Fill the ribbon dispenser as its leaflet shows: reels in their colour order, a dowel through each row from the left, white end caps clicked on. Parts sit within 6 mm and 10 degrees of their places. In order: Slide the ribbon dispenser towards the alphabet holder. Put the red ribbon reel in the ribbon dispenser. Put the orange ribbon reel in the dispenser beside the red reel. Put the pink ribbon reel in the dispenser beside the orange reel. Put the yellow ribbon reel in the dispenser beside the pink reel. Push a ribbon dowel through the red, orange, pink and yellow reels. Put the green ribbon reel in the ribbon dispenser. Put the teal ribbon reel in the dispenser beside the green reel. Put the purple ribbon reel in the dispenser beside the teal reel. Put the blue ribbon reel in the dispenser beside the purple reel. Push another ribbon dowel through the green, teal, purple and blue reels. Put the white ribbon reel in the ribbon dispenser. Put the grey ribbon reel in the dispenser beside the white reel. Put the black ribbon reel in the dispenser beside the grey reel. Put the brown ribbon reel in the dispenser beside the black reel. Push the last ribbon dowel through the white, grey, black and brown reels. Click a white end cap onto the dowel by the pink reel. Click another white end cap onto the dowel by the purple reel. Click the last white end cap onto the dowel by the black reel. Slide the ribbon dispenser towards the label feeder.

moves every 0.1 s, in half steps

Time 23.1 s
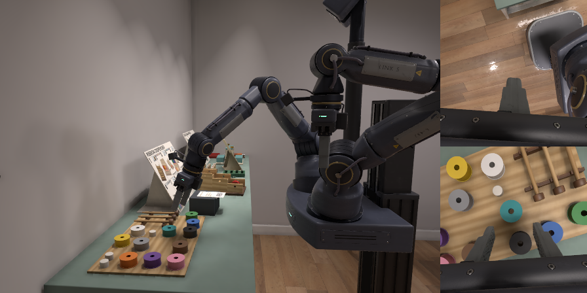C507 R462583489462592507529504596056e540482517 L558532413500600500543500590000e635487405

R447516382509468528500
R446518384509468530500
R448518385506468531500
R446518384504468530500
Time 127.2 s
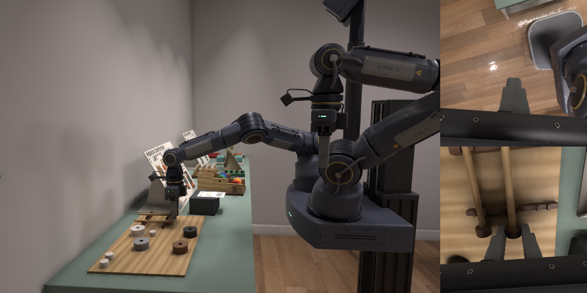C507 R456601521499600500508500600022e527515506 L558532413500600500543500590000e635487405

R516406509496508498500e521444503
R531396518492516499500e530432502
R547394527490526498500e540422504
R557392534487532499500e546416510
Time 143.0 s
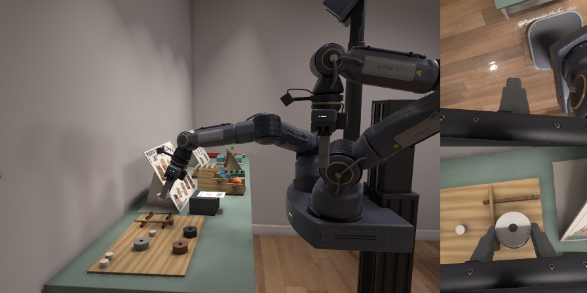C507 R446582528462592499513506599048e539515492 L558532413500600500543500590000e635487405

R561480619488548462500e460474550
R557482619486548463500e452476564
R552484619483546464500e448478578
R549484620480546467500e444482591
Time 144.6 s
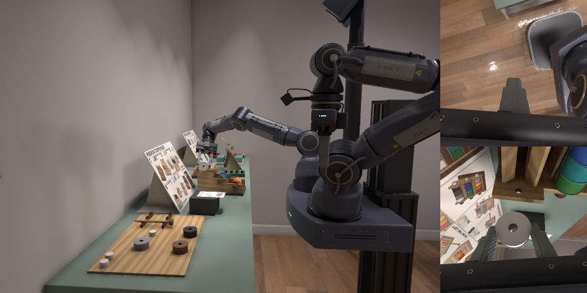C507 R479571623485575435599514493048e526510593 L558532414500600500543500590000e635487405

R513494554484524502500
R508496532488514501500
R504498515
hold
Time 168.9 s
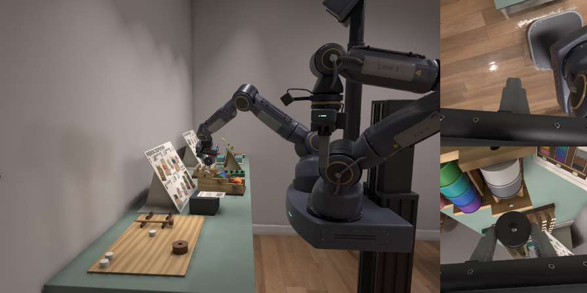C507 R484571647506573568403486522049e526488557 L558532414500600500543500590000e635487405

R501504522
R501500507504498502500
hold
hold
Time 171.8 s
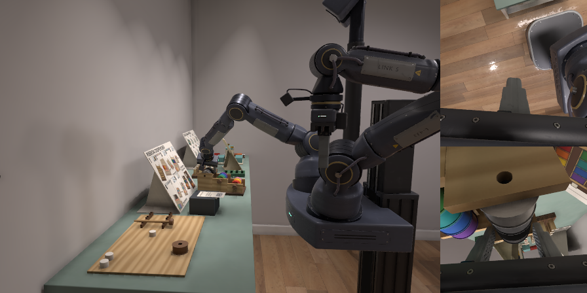C507 R484583649503570571403486518056e520497557 L558532413500600500543500590000e635487405

R508426486
R509412471496500500500e541436481
R504430432486502502500
R498462392476502505500
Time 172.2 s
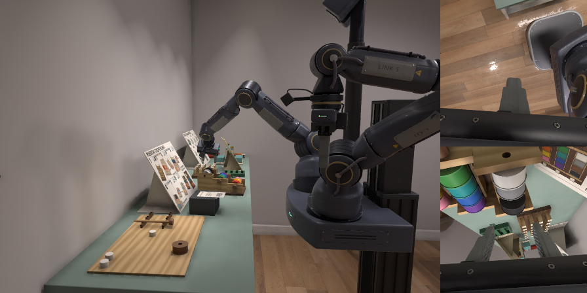C507 R485568638502575566403485519056e529484553 L558532413500600500543500590000e635487405

R494492370469502506500
R493510363464502506500
R490520364464502506500
R489522362464502506500e527476488
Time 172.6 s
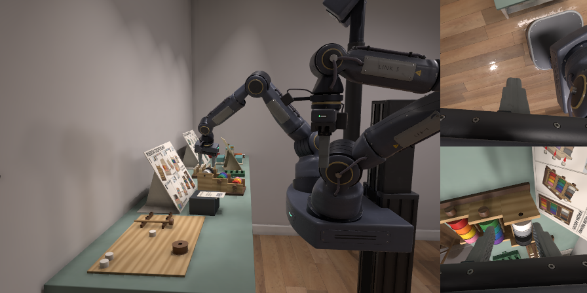C507 R483570609498589545404486524056e538474550 L558532413500600500543500590000e635487405

R491522363464502506500e523480488
R492522365464502506500e519484496
R490520364464500506500e515488500
R491520363464500506500e511490500
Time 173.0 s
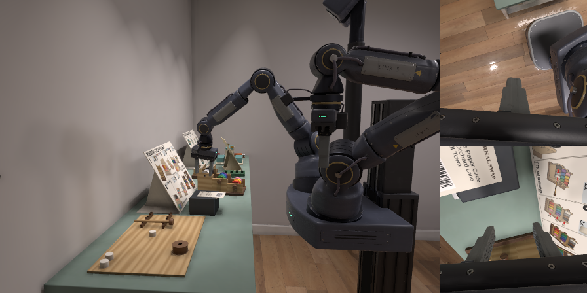C507 R480575579494598521405488527056e543470548 L558532413500600500543500590000e635487405

R490520364464500506500e505494502
R490520364464500506500e501500503
R491520367464500506500e497504503
R491520363464500506500
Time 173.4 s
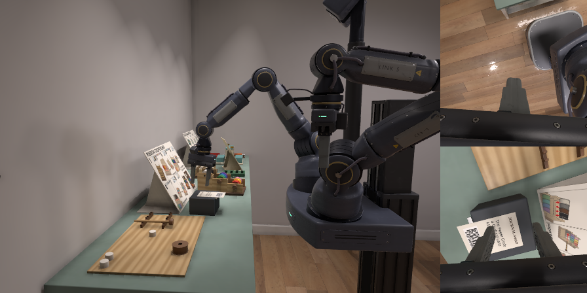C507 R477579549489599496405491530056e543470547 L558532413500600500543500590000e635487405

R489520366464498506500
R490520364464498506500
R490520364464498506500
R490520364464498506500e469526501
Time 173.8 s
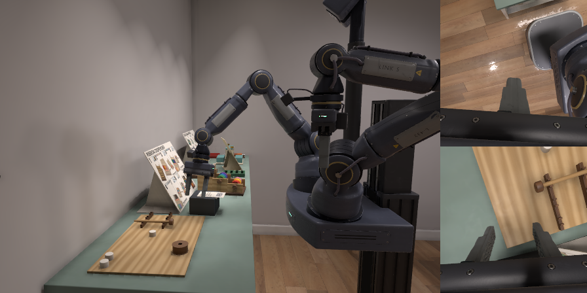C507 R475583520485594471405495531056e539473548 L558532413500600500543500590000e635487405

R489520366464498506500e465532500
R489520366464498506500e459540504
R490520369464498506500e455548508
R490518371466498507500
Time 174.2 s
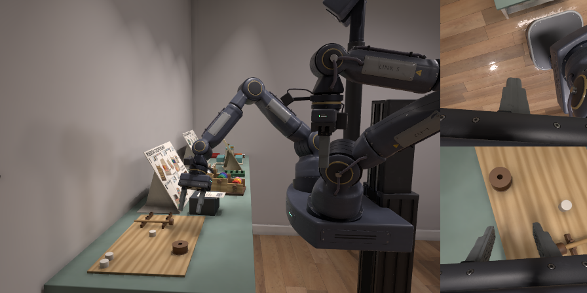C507 R472588490482583447405498530056e531481548 L558532413500600500543500590000e635487405

R491516382469498506500
R492514400473498506500
R493510427478498505500
R496506455485498504500
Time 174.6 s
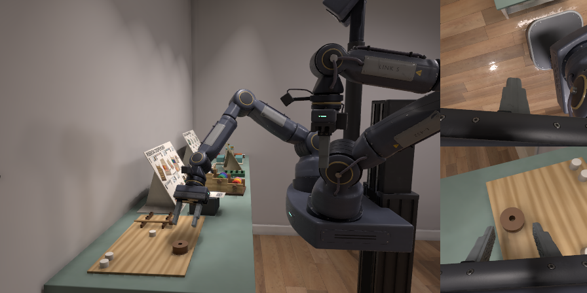C507 R470591470480572434404500528056e522493549 L558532413500600500543500590000e635487405

R498502479
hold
hold
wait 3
R503500503
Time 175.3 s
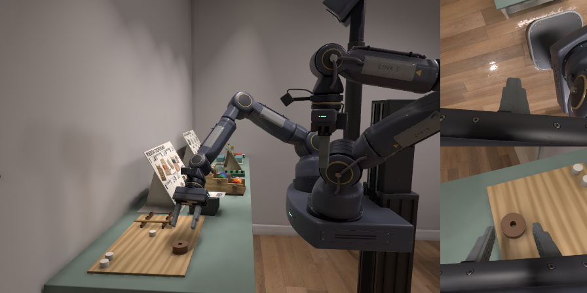C507 R470591469480571432404500528056e521495550 L558532413500600500543500590000e635487405

hold
hold
hold
R500512496
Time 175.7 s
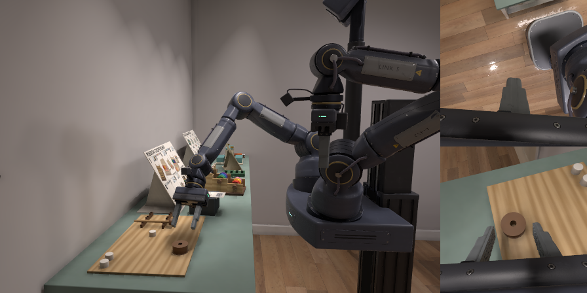C507 R470591469480571432404500528056e521495550 L558532413500600500543500590000e635487405

R499526487
R499538482498502499500
R497540481
R498536484
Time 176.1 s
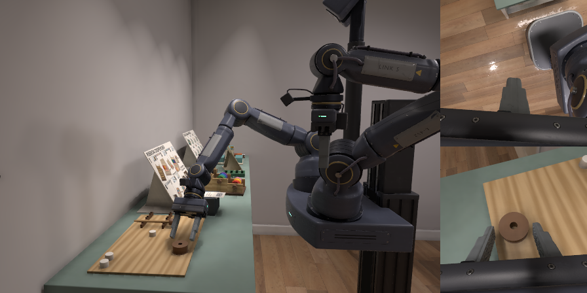C507 R469600465480571432404501529056e517503548 L558532413500600500543500590000e635487405

R499528488
R500524491
R499522493
R500510496
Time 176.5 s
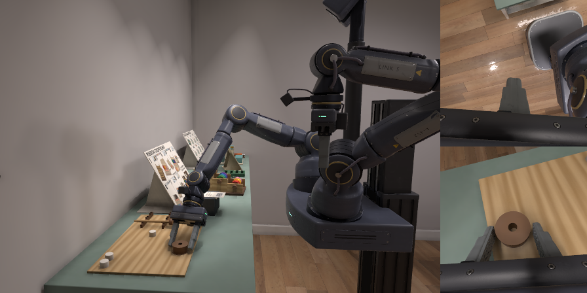C507 R468605463480571432404500529056e515508546 L558532413500600500543500590000e635487405

hold
hold
R503498503500500500460
R501498503500500500460
R502498501500500500460
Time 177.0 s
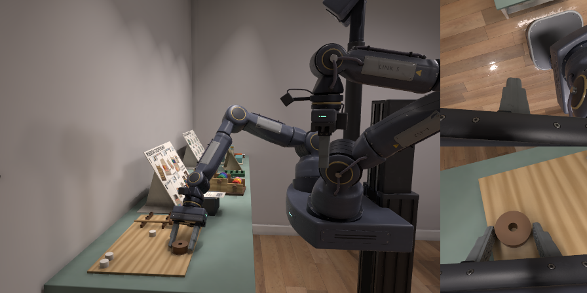C507 R468606463480571432404500529056e515509546 L558532413500600500543500590000e635487405

hold
R502500501500500500490
R502500501500500500490
R502500501500500500490
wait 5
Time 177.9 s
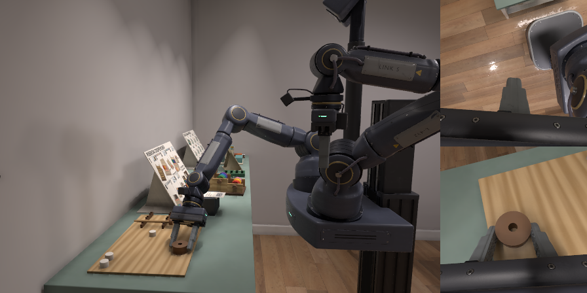C507 R468606462480571432404501529049e515509545 L558532413500600500543500590000e635487405

R502478501
R503456503
R504428519504498502500e533428490
R506412542511500500500e549406489
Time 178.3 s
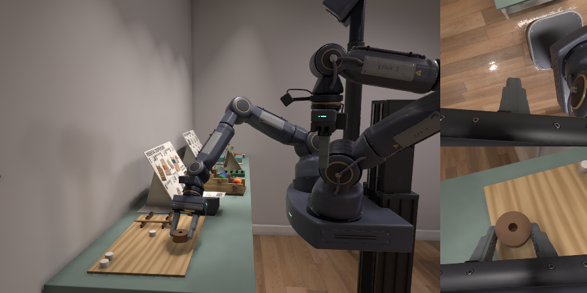C507 R468594465480572434404499528049e519500545 L558532413500600500543500590000e635487405

R506412570519502497500e561400492
R507422602524502495500e568404495
R510438620528502495500
R511448628531502494500
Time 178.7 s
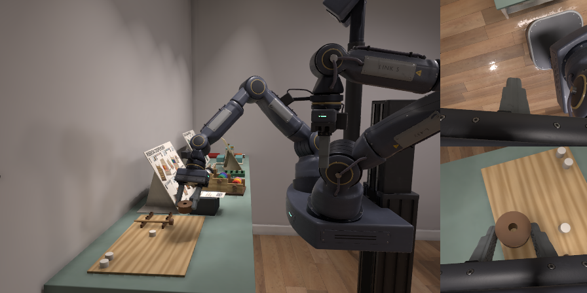C507 R470579487481583448405497530049e532480544 L558532413500600500543500590000e635487405

R510452629534502493500
R511452634534504493500
R511454634534504493500
R511460634534502493500e539470502
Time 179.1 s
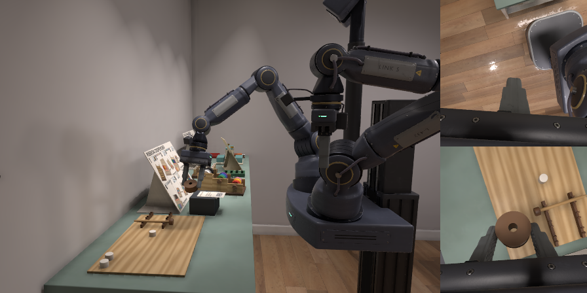C507 R472570512484593467405495531049e544470546 L558532413500600500543500590000e635487405

R510466636536502494500e530478500
R511472638536502494500e523484503
R509480642536502494500e515490506
R510484645536500494500e507494505
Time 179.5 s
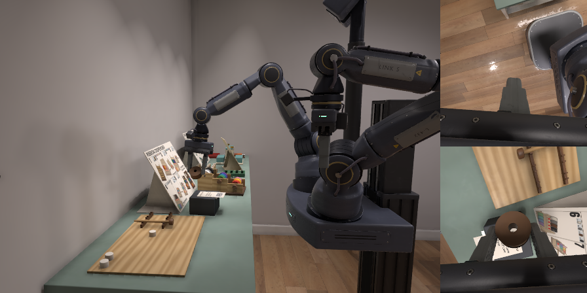C507 R475564541488599492405491530049e549466547 L558532413500600500543500590000e635487405

R510490645536500494500e501498503
R510494645537500495500e495504502
R509500646537500495500e488510501
R511502647537500495500e480514500
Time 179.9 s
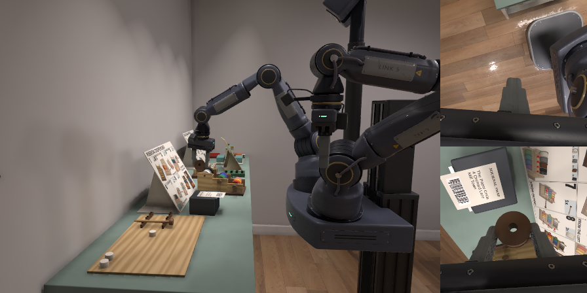C507 R477563576494597521405488527049e548466548 L558532413500600500543500590000e635487405

R512506641536500494500
R511508638536500494500
R511512643536500494500
R510514640536498494500
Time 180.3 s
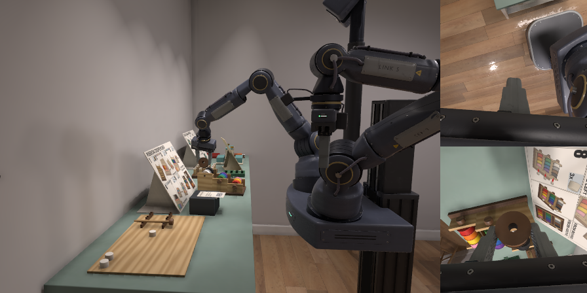C507 R480565606498589545404486524049e542471550 L558532413500600500543500590000e635487405

R509516637536498494500e452542500
R509518637536498494500e446550502
R508518624531498494500e450552509
R508516604526498496500
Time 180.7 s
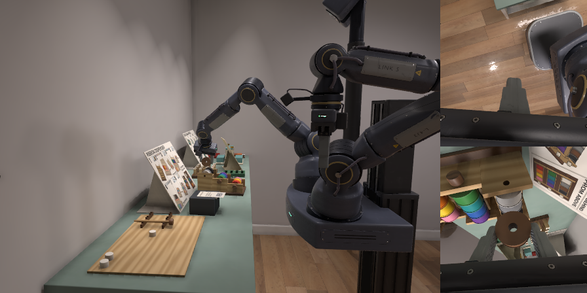C507 R482568631502577563403486520049e531481552 L558532413500600500543500590000e635487405

R507512578521498498500
R503508552514498498500
R502502525
hold
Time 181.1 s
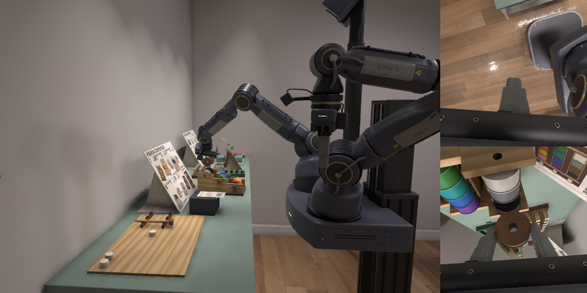C507 R483570643503570571403486518049e527487554 L558532413500600500543500590000e635487405

hold
R503500499
R503502499
R503514499502500501500
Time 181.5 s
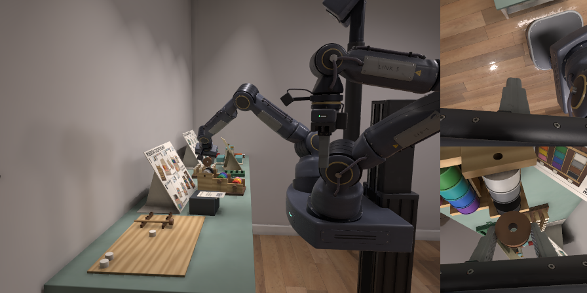C507 R483571643503570571403486518049e527487554 L558532413500600500543500590000e635487405

R503526499
R503538499
R503544499
R503546499
